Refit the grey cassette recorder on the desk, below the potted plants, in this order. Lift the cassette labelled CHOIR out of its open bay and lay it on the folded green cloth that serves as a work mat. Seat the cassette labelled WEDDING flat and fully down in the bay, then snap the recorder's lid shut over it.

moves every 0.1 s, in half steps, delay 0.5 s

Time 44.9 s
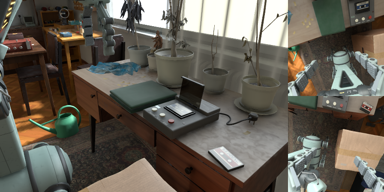C524 R475532389499600500554500416116e434501321 L456531476500600500554500416116e378492501

hold
R501500498
R506504492501502498500
R517512483504504498500
R529520472508506497500
R540530463511508496500e505542460
R545538457512508495500e506552456
R550548456514508493500e512564452
R555562457515508495500e517578449
R558574463515508495500e522588453
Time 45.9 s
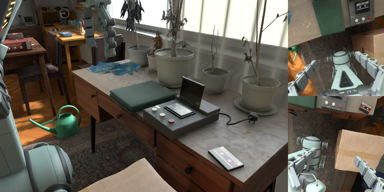C524 R477533388500600502553501415116e435503319 L456531476500600500554500416116e378492501

R559584474516506493500e525596461
R556590490516502493500
R552592507515498495500
R547592525514494493500
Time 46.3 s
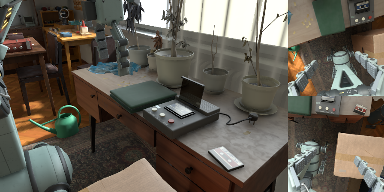C524 R487542379504599511548508413116e437515309 L456531476500600500554500416116e378492501

R542586541513492490500
R534578555513492490500e542590512
R527568567511490491500e539582522
R518558571511488491500e538570527
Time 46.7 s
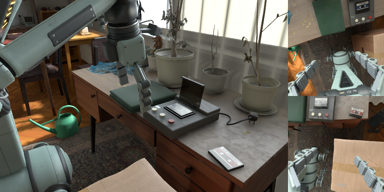C524 R500560373509597524545518412116e443537300 L456531476500600500554500416116e378492501

R514546570509488492500e533560529
R508532565508488491500
R504522554506490492500
R502514538505494494500
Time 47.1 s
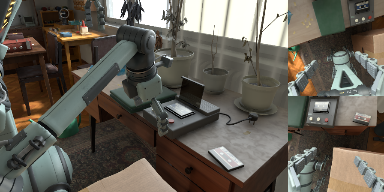C524 R509579381512593536551525418116e452559301 L456531476500600500554500416116e378492501

R501508524
hold
hold
hold
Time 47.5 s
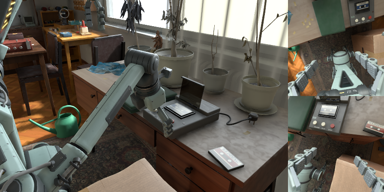C524 R512590397514589543560527424116e460573308 L456531476500600500554500416116e378492501

hold
R507502511499500502500
R515504526495500503500
R528506547488500505500
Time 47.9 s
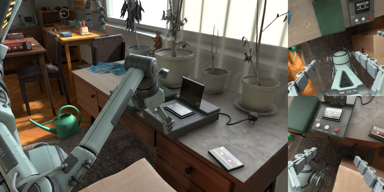C524 R512592402516588545563527427116e463578311 L456531476500600500554500416116e378492501

R538506569482500509500e577520613
R545506586478502510500e576486620
R550506592475504508500e568458618
R551508594474504506500e555444615
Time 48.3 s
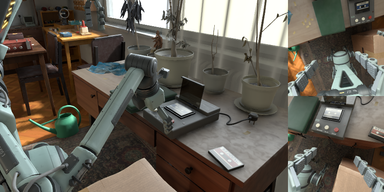C524 R513592403515588545562527427116e464579312 L456531476500600500554500416116e378492501

R550508592475504508500e544434619
R551506591476504506500e531426621
R549506587478506505500e517424622 Le500500500
R543506573480506504500e504440616
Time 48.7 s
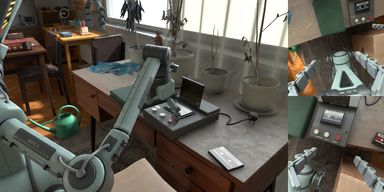C524 R521594417509594534561521424116e479582335 L456531476500600500554500416116e378492501

R534504558486506504500e494458600
R524504539492504501500e493474573
R515504523496502499500e495488546
R507504511
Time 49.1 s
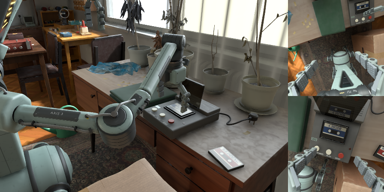C524 R532595438503599514558509419116e489568363 L456531476500600500554500416116e378492501

hold
hold
hold
hold
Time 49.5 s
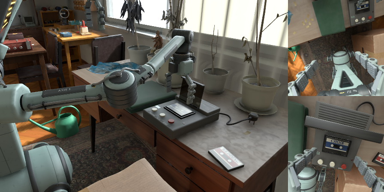C524 R539596451499600501555501416116e489557386 L456531476500600500554500416116e378492501

hold
R501510498500500500495
R501520498
R501534498
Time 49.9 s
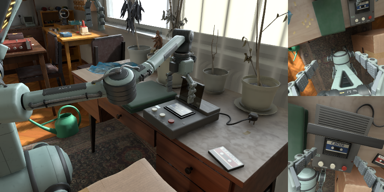C524 R540596452500600501554501416116e488557388 L456531476500600500554500416116e378492501

R503542497
R504540498
R503534500
R500524500498500499500
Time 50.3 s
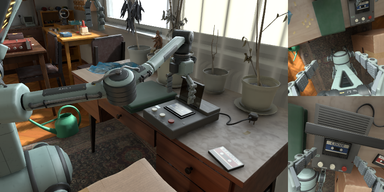C524 R540598452500600501554501416116e488557388 L456531476500600500554500416116e378492501

R500518500
hold
R500502500
R500498500500500500483
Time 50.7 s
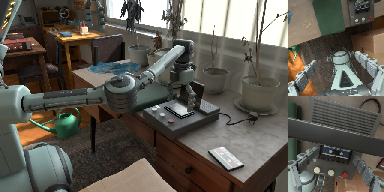C524 R541606452500600501554501416111e489561386 L456531476500600500554500416116e378492501

hold
R500500500
hold
hold
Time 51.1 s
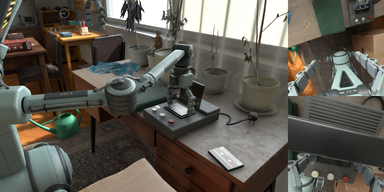C524 R541609452500600500554500416111e489563386 L456531476500600500554500416116e378492501

hold
hold
hold
R500506500500500500494
hold
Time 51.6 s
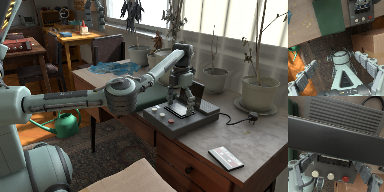C524 R540609452500600501554500416103e489563386 L456531476500600500554500416116e378492501

hold
hold
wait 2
R500494500
R499478502
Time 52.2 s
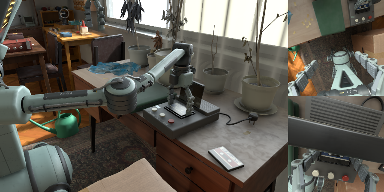C524 R541608452500600501554500416099e489563386 L456531476500600500554500416116e378492501

R491456511
R479446527500500500500
R463466553
R451492573
R442502587
R439504590
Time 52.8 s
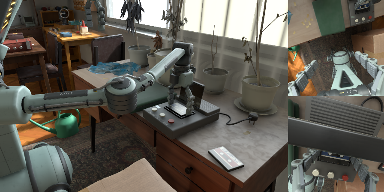C524 R541607452500600500554500416099e489562386 L456531476500600500554500416116e378492501

R439504590
R439504590
R440506588
R444508584
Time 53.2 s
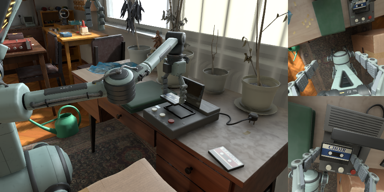C524 R533600463500600500554500416099e487558394 L456531476500600500554500416116e378492500

R453512570
R463516555
R475516536
R485512521
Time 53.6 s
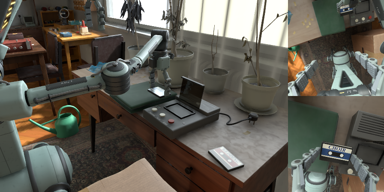C524 R519601482500600500554500416099e482558408 L456531476500600500554500416116e378492500

R495506509
hold
hold
R500510500
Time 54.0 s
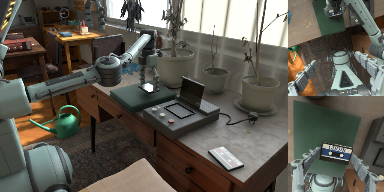C524 R509603498500600500554500416099e474557422 L456531476500600500554500416116e378492500

R500522500
R501526498
R500520500
R500512500
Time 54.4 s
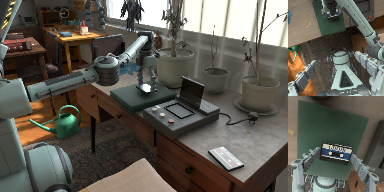C524 R507605501500600500554500416099e473558424 L456531476500600500554500416116e378492501

R500504500500500500517
hold
hold
hold
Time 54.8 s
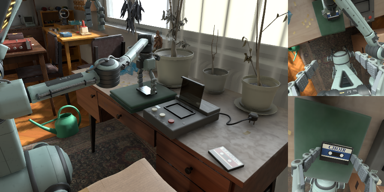C524 R507609501500600500554500416099e473560424 L456531476500600500554500416116e378492501

hold
hold
hold
hold
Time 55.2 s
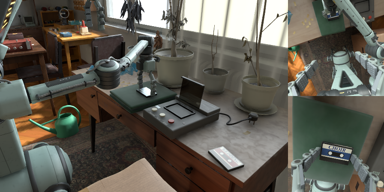C524 R507610501500600500554500416099e474561424 L456531476500600500554500416116e378492501

R505488494
R510474485
R521462466501502498500
R533458446
R544472424501504498500e540500429
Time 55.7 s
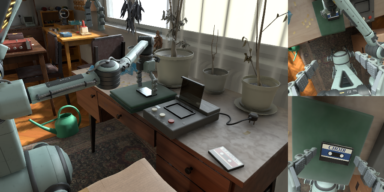C524 R507610501500600500554500416116e474561424 L456531476500600500554500416116e378492501

R550490411503504497500e544514414
R553502404503506497500
R553502404501506496500
R552500405501506496500
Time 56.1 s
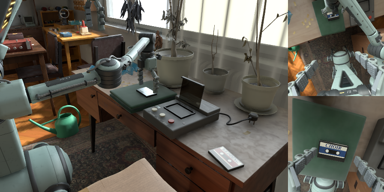C524 R509605497501600500554500416116e476559420 L456531476500600500554500416116e378492501

R553500404503506497500
R555502405503504497500
R554502406501504496500
R552502405501506496500
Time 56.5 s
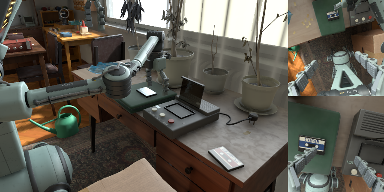C524 R520602479503600503551501414116e485560401 L456531476500600500554500416116e378492501

R553502404501506496500
R555502405501506496500
R554500406501506496500
R552500405501506496500
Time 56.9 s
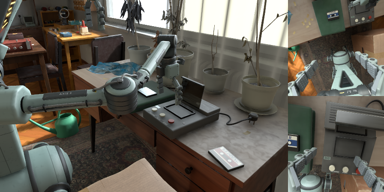C524 R532602457507600505548501412116e489562382 L456531476500600500554500416116e378492501

R553502404501506496500
R553502404502506494500
R554502406502506494500
R552504405500504494500
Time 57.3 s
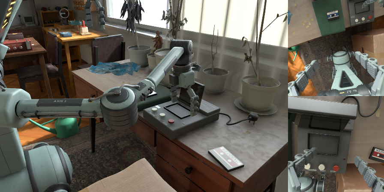C524 R544602436511599506544501410116e490563366 L456531476500600500554500416116e378492501

R550510411500504494500
R539518426
R528524442
R517520462
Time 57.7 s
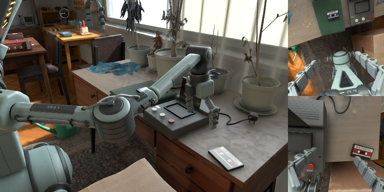C524 R556602415514599507540501408116e488563354 L456531476500600500554500416116e378492501

R511514478
R505506491
hold
R499500502500502500500
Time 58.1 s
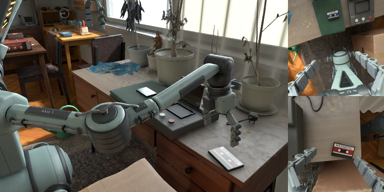C524 R566604396517598507537500407116e486564347 L456531476500600500554500416116e378492501

hold
hold
R500508500500500500495
R501518498
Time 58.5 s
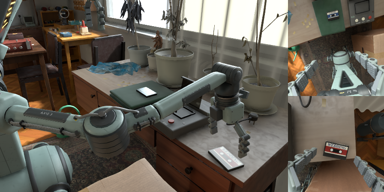C524 R569608390518598507537500407116e485565345 L456531476500600500554500416116e378492501

R501530498
R501540498
R498538499
R498532499
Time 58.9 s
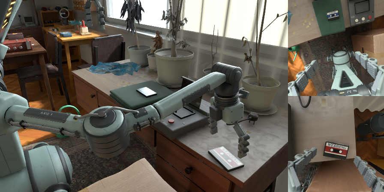C524 R569608390518598507536500407116e485565345 L456531476500600500554500416116e378492501

R500524500
R500516500
R500508500
hold
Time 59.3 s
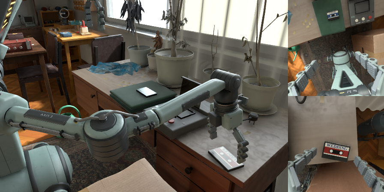C524 R569614390518598507536500407114e485567345 L456531476500600500554500416116e378492501

hold
R500500500500500500483
hold
hold
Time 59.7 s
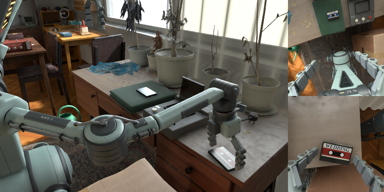C524 R569620390518598507536500407111e485569344 L456531476500600500554500416116e378492501

hold
hold
hold
hold
R500500500500500500495
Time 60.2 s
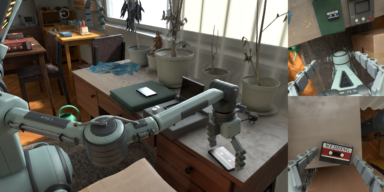C524 R569620390518598507536500407110e485569344 L456531476500600500554500416116e378492501

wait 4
R500486500
R499470502
R497444510
R491428523
R478430544
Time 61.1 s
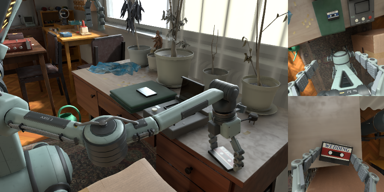C524 R569620390518598507536500407099e485569344 L456531476500600500554500416116e378492501

R465444562500496500500
R455468580500492500500
R448490589500492500500
R446500594500490500500
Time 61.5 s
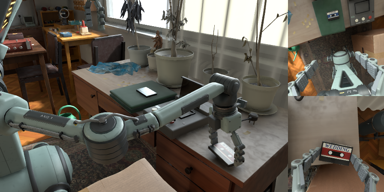C524 R569613390518598507536500407099e485567344 L456531476500600500554500416116e378492501

R448500595500490503500
R450502596500490503500
R453502599502490501500
R458504598502490501500
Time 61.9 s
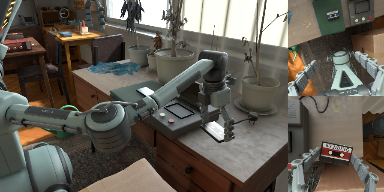C524 R562601403518598508539500408099e486563348 L456531476500600500554500416116e378492501

R465504594500490500500
R474504580501490498500
R481502565501492498500
R488502545
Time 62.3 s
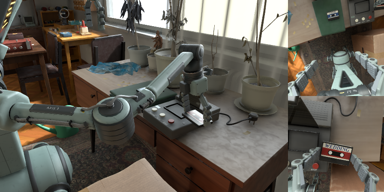C524 R550601424517598508545500411099e488564355 L456531476500600500554500416116e378492501

R495500527500498500500
R498500512
hold
hold
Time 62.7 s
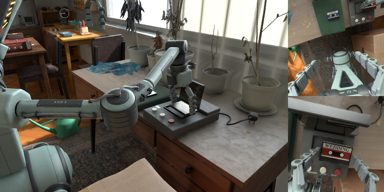C524 R542602445516598509552500415099e490564368 L456531476500600500554500416116e378492501

hold
R500508500
R500516500502500501500
R501522498
